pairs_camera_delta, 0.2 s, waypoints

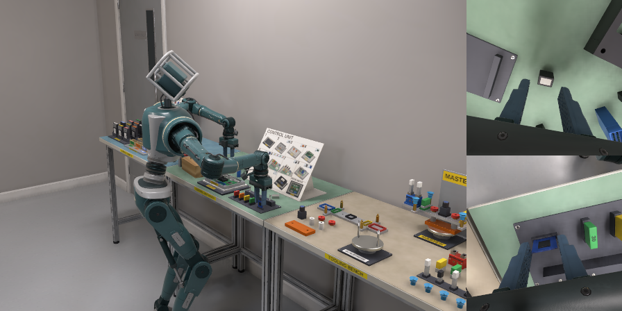R 125 210 2262, 1 96 28, -60 -22 77, 36. L -26 16 2846, 0 96 28, 74 19 -64, 39. Base. Camera 880, 0 -96 -28

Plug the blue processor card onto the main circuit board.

R: grip=-14 | base forward=+0 left=+0 turn_left=+0.0
